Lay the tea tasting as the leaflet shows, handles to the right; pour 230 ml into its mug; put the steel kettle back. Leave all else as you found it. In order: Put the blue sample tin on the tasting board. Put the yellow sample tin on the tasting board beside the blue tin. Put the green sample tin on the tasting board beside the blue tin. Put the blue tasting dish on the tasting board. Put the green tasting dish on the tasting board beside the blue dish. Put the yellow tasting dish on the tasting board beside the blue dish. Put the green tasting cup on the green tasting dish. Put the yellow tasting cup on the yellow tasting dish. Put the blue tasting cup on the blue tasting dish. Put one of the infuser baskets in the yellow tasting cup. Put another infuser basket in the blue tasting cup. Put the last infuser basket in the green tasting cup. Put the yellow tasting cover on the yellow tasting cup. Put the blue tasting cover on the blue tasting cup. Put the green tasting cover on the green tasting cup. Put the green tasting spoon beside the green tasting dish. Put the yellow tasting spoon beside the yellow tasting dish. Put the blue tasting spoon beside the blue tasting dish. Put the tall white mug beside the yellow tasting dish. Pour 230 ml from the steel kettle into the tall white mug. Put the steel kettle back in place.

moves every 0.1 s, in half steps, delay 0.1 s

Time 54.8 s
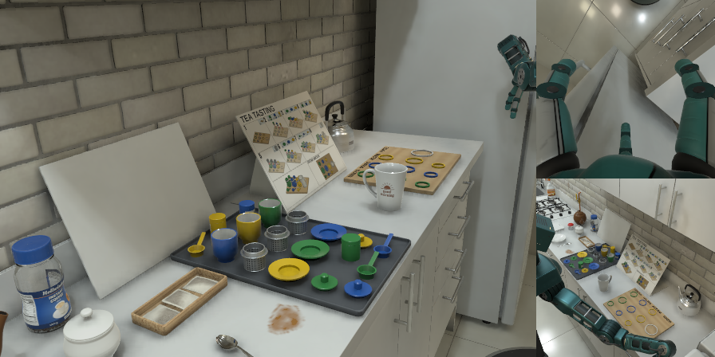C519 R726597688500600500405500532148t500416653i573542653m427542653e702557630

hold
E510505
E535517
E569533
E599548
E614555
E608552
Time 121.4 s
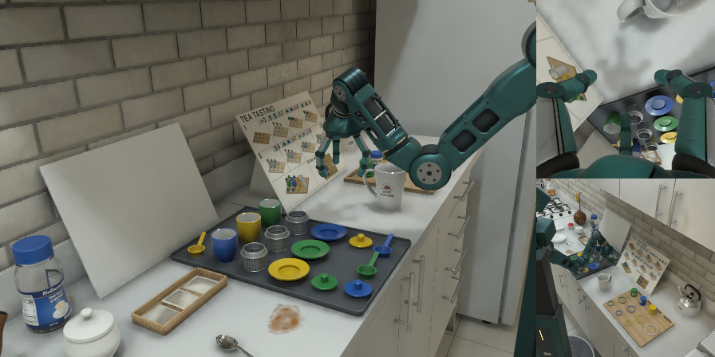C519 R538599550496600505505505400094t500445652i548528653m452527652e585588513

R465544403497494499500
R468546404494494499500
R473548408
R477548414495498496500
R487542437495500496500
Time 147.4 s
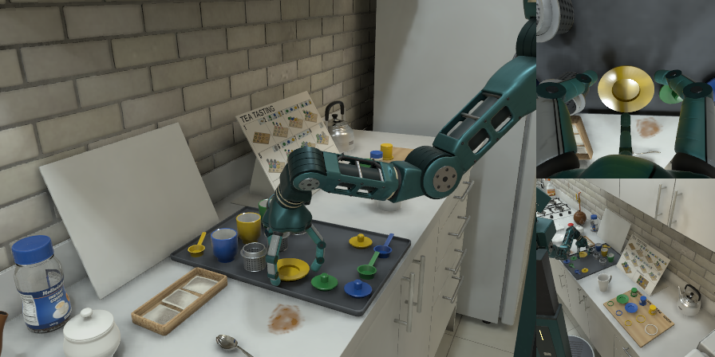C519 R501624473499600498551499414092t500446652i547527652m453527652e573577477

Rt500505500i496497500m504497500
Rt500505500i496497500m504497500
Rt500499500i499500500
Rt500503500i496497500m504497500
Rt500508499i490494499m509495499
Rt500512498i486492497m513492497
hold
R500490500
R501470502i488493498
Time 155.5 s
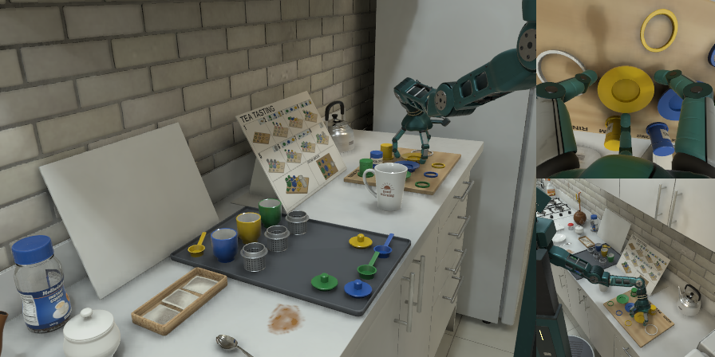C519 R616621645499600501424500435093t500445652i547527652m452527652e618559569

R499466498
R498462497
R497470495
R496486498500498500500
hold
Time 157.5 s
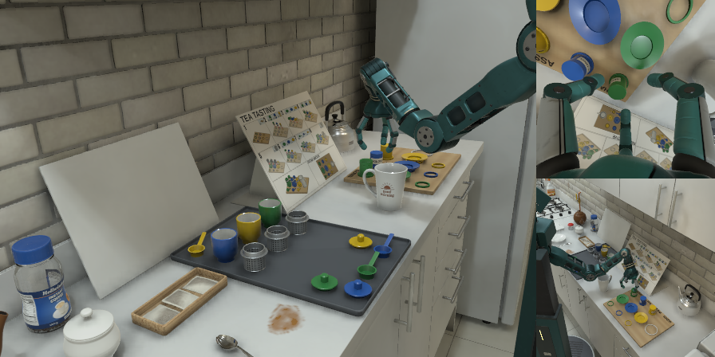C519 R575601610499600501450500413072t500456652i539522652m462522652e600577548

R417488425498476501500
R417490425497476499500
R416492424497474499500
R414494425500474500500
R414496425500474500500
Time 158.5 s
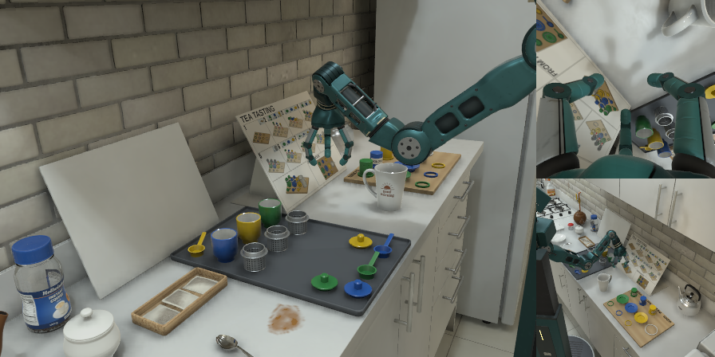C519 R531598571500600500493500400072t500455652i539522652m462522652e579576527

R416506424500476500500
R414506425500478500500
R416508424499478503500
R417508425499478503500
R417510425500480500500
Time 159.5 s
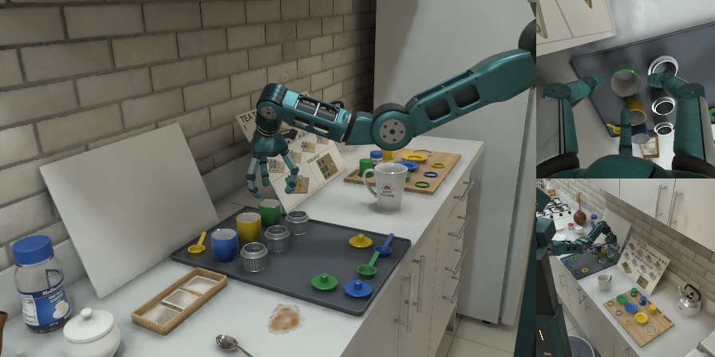C519 R492605537501600500527500404072t500455652i539522652m462522652e561561508

R498510501
hold
hold
R502512499
R502524499
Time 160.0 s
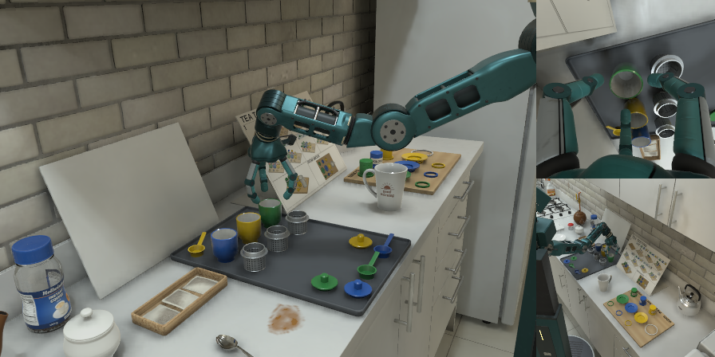C519 R492608537500600500527500404072t500455652i539522652m462522652e561561508

R502530499
R500528500
R500526500
R500522500
R500512500
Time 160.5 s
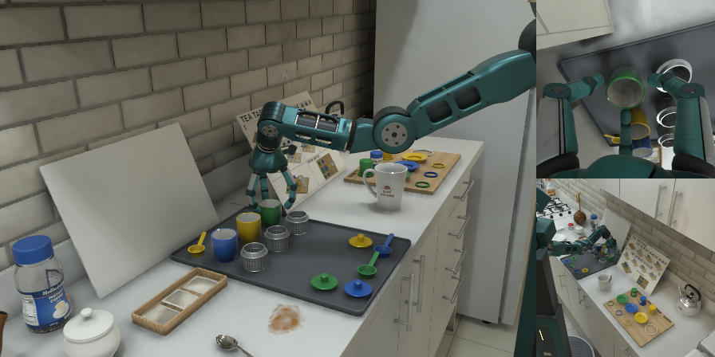C519 R492615537500600500527500404072t500455652i539522652m462522652e561562508

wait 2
Rt500503500i498499500m502499500
Rt500505500i496498500m504498500
Rt500505500m504498500
Rt500505500i496497500m504498500
Rt500505500i496497500m504497500
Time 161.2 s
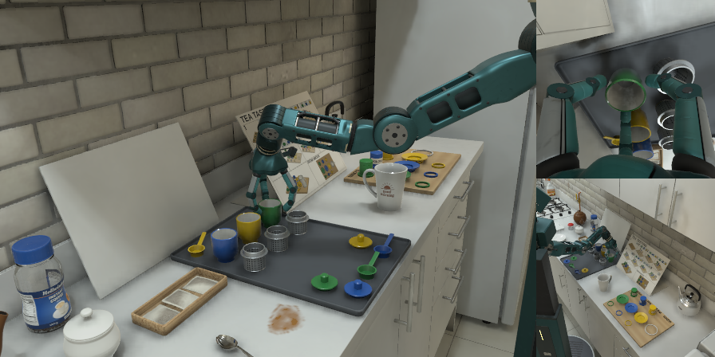C519 R492616537500600500527500404064t500460652i536521653m465520652e562563508

Rt500505500i496497500m504497500
Rt500505500i496497500m504497500
Rt500501500i496497500m501500500
Rt500505498i494497498m506497498
Rt500510497i488493496m513493496
R500498500t500514495i483490493m518490493
R501480502m517490494
R506460506t500513496
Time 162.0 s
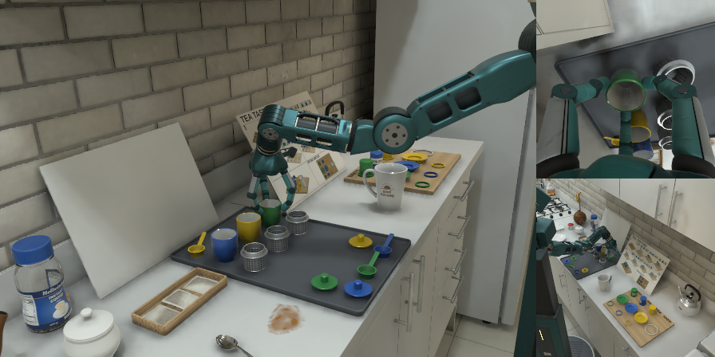C519 R492616537500600500527500404054t500465652i531518652m469518652e562563508

R528444520500502500500
R555440536502506499500
R576442553502508499500
R587450562499510498500
R593460565499512498500
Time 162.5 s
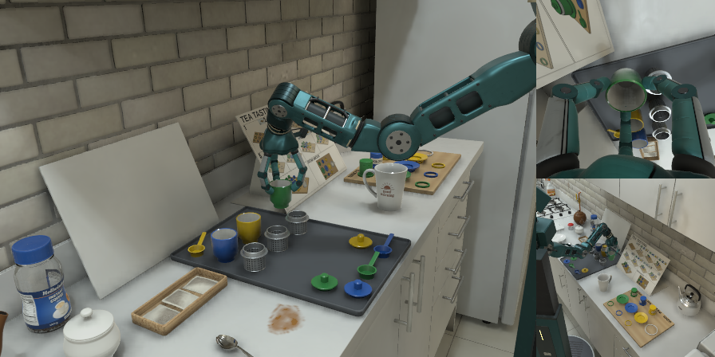C519 R501603543499600501523501403053t500466652i531518652m469518652e566568511

R593464565499514498500
R595470567499514498500
R595474567501514497500
R597480567501516497500
R597484567499518498500
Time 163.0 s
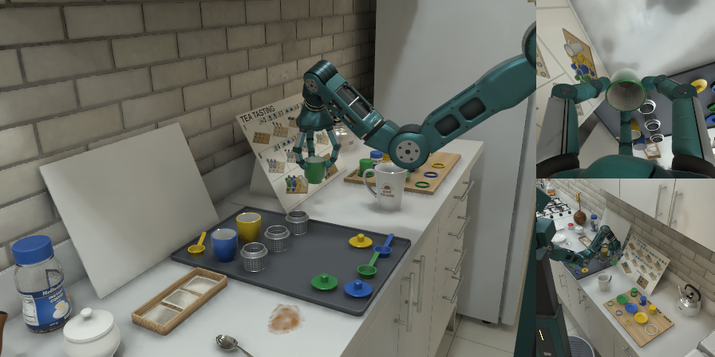C519 R525594560499600500512500401053t500466652i531518652m469518652e576577521

R597490570500518500500
R597494570502520499500
R597500567501520497500
R597504567499520498500
R596510569500520500500
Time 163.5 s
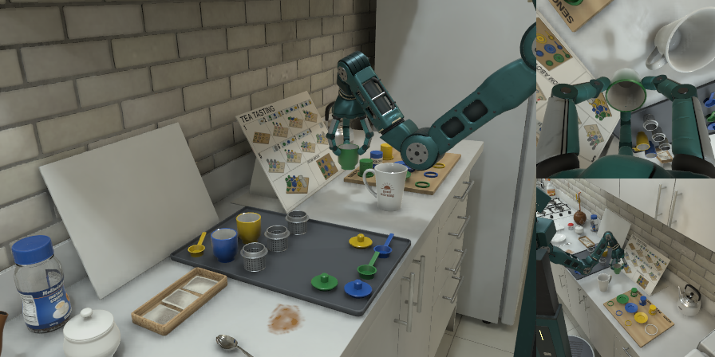C519 R551592577500600500496500400053t500466652i531518652m469518652e587581531

R596516569502522499500
R595520567502522499500
R595524567500520500500
R592528564500518500500
R585532559502518499500
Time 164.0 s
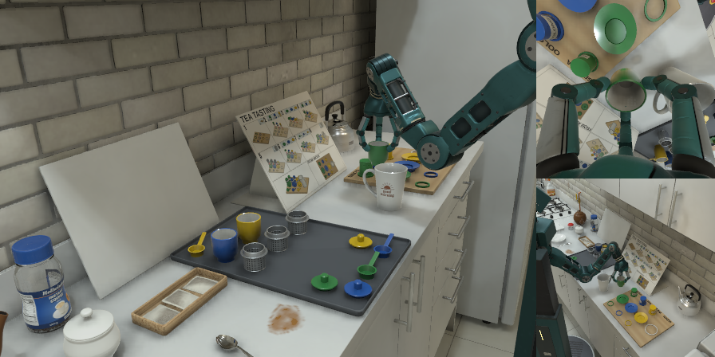C519 R575596594499600500477500403053t500466652i531518652m469518652e600585539

R563532545502514499500
R539530527502508499500
R518518512502504499500
hold
hold
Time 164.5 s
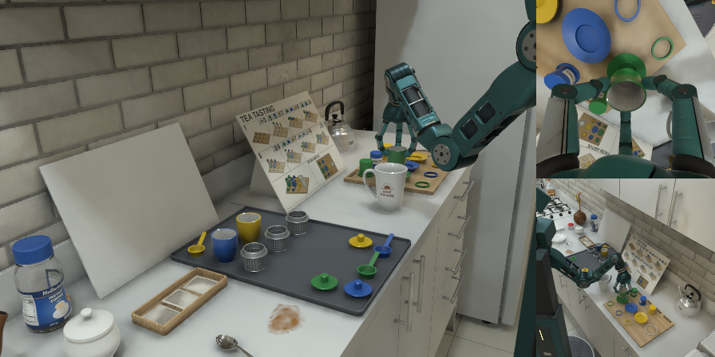C519 R590604604500600500467500405053t500466652i531518652m469518652e609587541

hold
R501500497
R501504497498500501500
R502508496
R503512498
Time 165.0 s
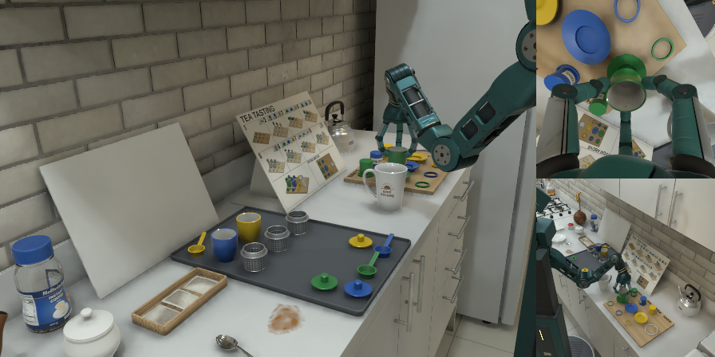C519 R590604604500600500467500406053t500466652i531518652m469518652e609587541

R502512499
R500510500
R500510500
R500510500
R500510500
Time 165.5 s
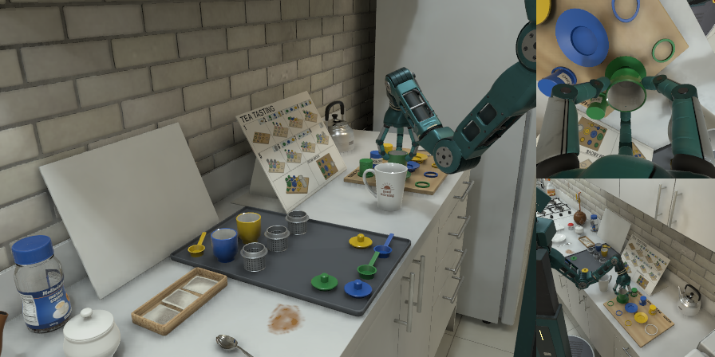C519 R590607603500600500467500406053t500466652i531518652m469518652e610588540

R500510500
R499512498
R499512498
R500508500
hold
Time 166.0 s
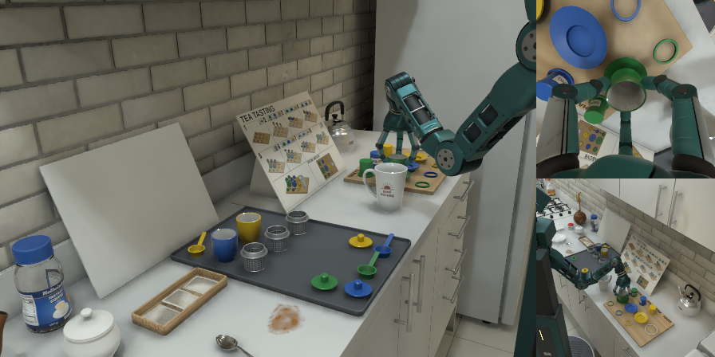C519 R590610603500600500467500406053t500466652i531518652m469518652e611589539

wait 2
Rt500507499i492495498m508495498
Rt500501500i499500500m501500500
Rt500499500i501500500m499500500
Rt500499500i501501500m499501500
Rt500498500i501501500m498501500
Rt500497500i502501500m498501500
Rt500492500i506503500m494503500
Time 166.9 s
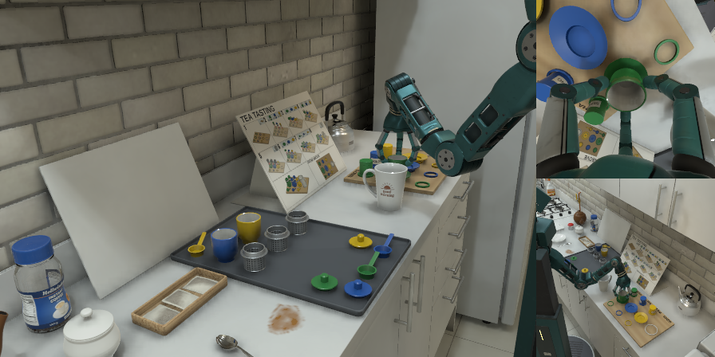C519 R590611604500600500467500406059t500463652i533519652m467519652e611589538

Rm495503500
Rt500496500
hold
R499490498
R499470498
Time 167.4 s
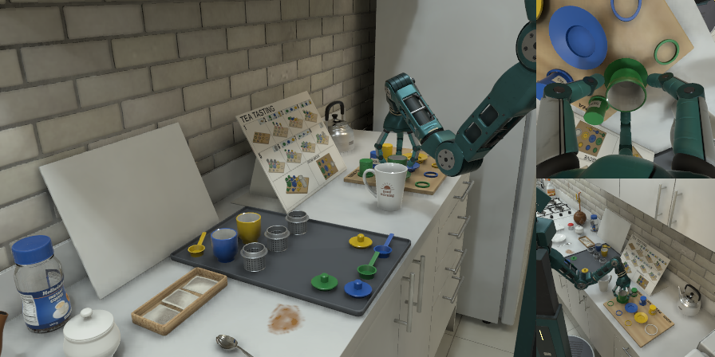C519 R590611603500600500467500406071t500456652i538522652m462522652e611589538

R483456485500494500500
R454452463500484500500
R431458443500476500500
R417460433500474500500
R413466430500472500500
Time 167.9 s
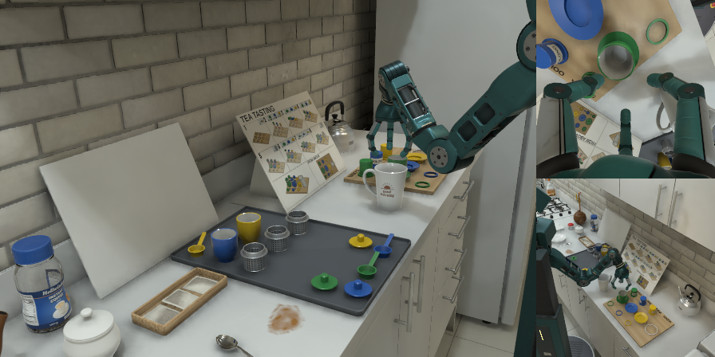C519 R580600595500600500479500402071t500456652i538522652m462522652e605587539

R413470430498470501500
R415474429498468501500
R412476429498470501500
R411480427500470500500
R411484427500470500500
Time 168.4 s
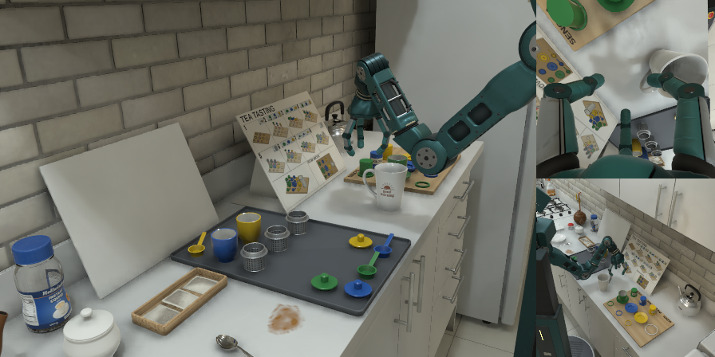C519 R557593578499600500505500400071t500456652i538522652m462522652e593585532

R411488427498470501500
R411492427498470501500
R411498427500470500500
R409502428500472500500
R411504427498472501500
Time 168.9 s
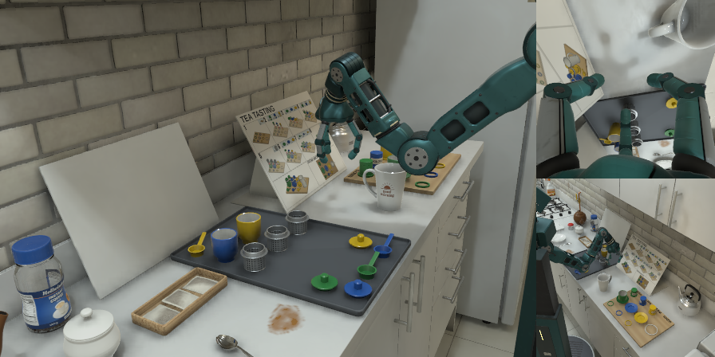C519 R534591559500600500531500405071t500456652i538522652m462522652e582581523

R411508427499474503500
R411512427499474503500
R411516427501476502500
R412520429500476500500
R412526429498478501500
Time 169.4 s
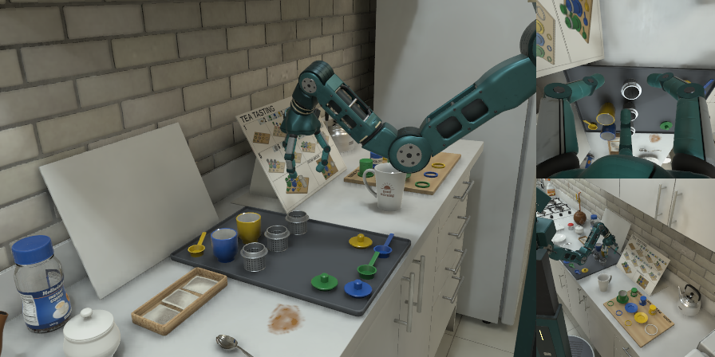C519 R511594541500600500552500415071t500456652i538522652m462522652e572576513

R413528430499480503500
R414532432499480503500
R417534433501480502500
R418536434501482502500
R429534444499486503500
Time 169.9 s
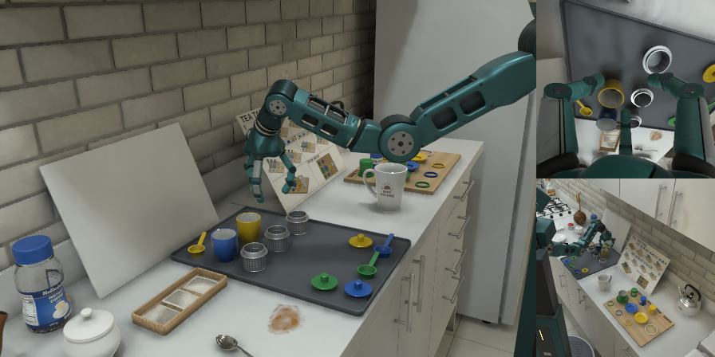C519 R489602523501600500567499426071t500456652i538522652m462522652e563566504

R447528460499490503500
R470520479
R487508492
hold
hold
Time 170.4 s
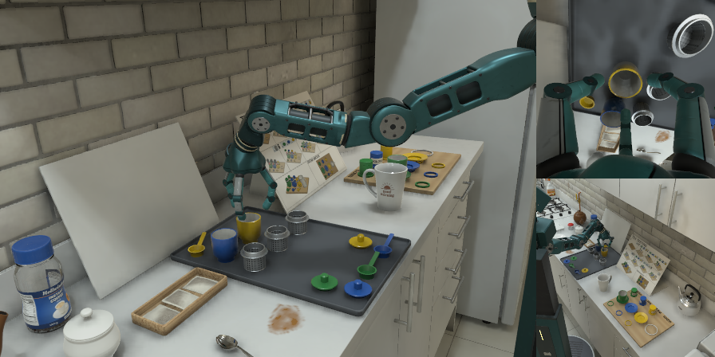C519 R479607516500600500571500430071t500456652i538522652m462522652e557556499

hold
hold
R501514502
R501526502
R501534502
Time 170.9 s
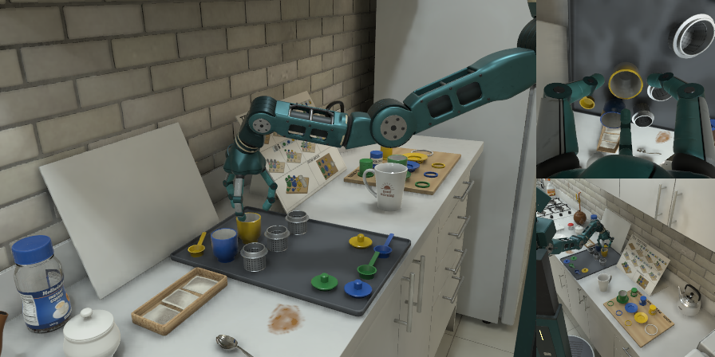C519 R479609516500600500571500430071t500456652i538522652m462522652e557556499

R498530501
R500526500
R500520500
R500512500
hold
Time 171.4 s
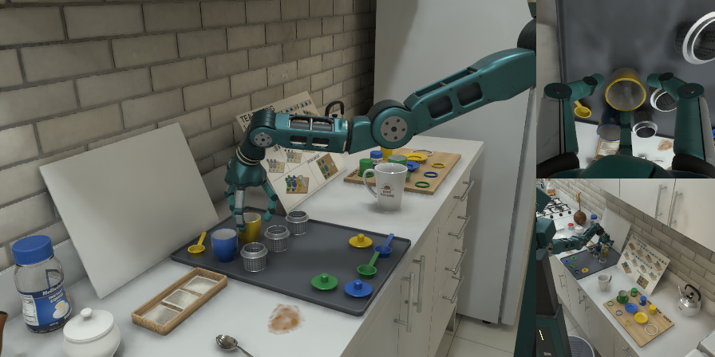C519 R479616516500600500571500430071t500456652i538522652m462522652e558557499

hold
hold
Rt500505500i496498500m504498500
hold
Rt500505500i496498500m504498500
Rt500505500i496498500m504498500
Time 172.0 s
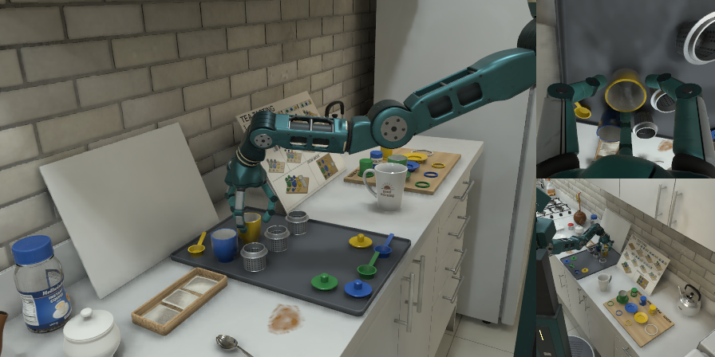C519 R479616516500600500571500430064t500460653i535520652m465520652e557557499

Rt500505500i496498500m504498500
Rt500505500i496498500m504498500
Rt500505500i496498500m504498500
Rt500503499i497498499m503498499
Rt500507497i491495497m510494497
Rt500512495i484491494m516491494
R500490500t500514496i483490494m517490494
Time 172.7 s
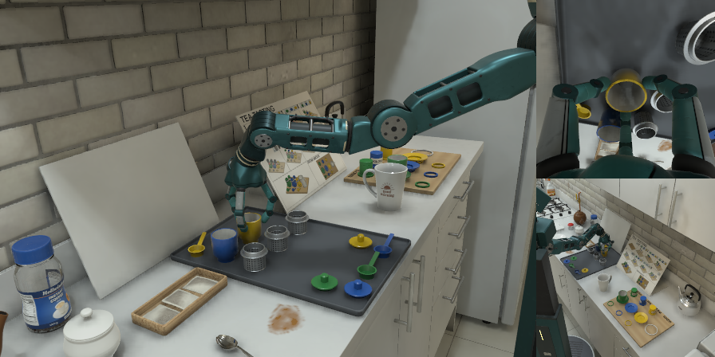C519 R479616516500600500571500430054t500466652i531518652m469518652e557557499

R500472500t500513496
R506446506
R516422513500502500500
R533416531500506500500
R552426550500510500500
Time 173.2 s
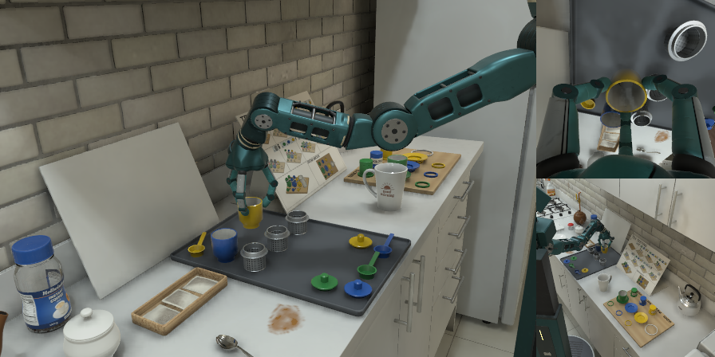C519 R481604518499600500571500429053t500467652i531518652m469518652e558558500

R567444566499514498500
R576460575499518498500
R580470577501520497500
R581474579501520497500
R581474579501520497500
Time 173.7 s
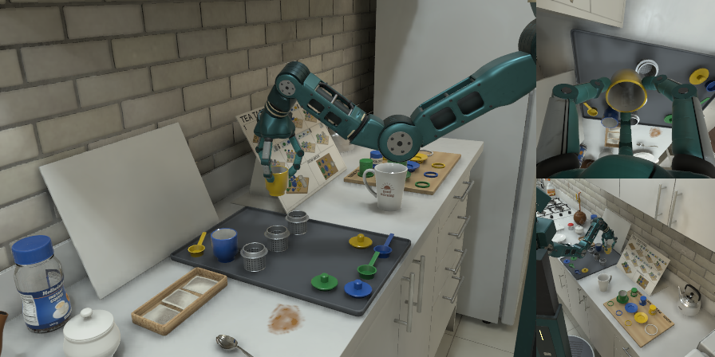C519 R499592535499600500560501420053t500467652i531518652m469518652e565567508

R582476580499520498500
R582478580499522498500
R582480580499524498500
R582484580501524497500
R582486580501524497500
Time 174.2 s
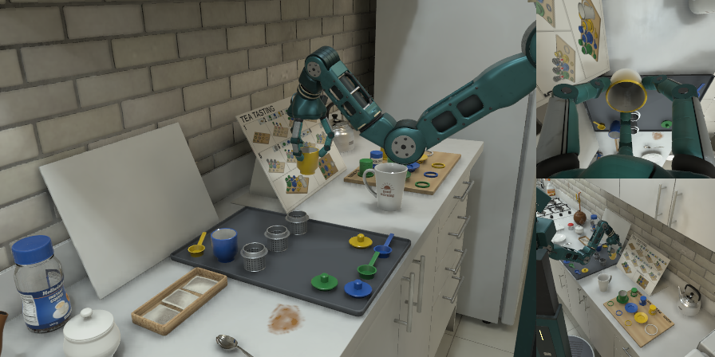C519 R520586554499600499544500410053t500467652i531518652m469518652e572573519

R582488580502526499500
R582492580500526500500
R582494580500526500500
R581496579499526498500
R581500579501526497500
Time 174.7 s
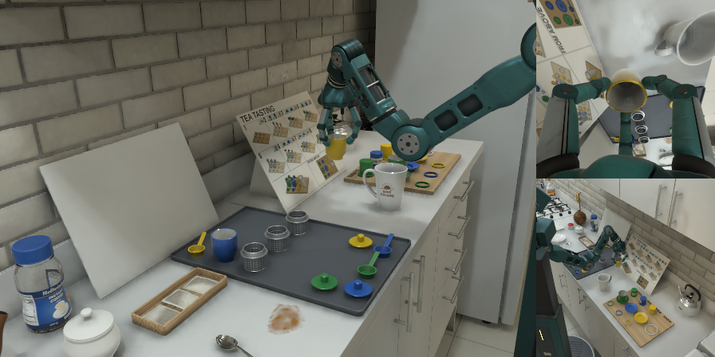C519 R541584575499600500522500402053t500467652i531518652m469518652e580575531

R581502579502526499500
R582504580502526499500
R582508580500526500500
R581512579500526500500
R581514579500526500500
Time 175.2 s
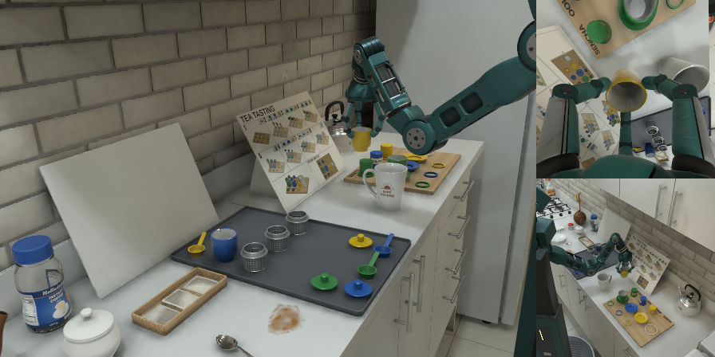C519 R562585595499600500499500400053t500467652i531518652m469518652e591576543

R578516578502526499500
R578518578502524499500
R580522577502524499500
R580524577502522499500
R580526577502522499500
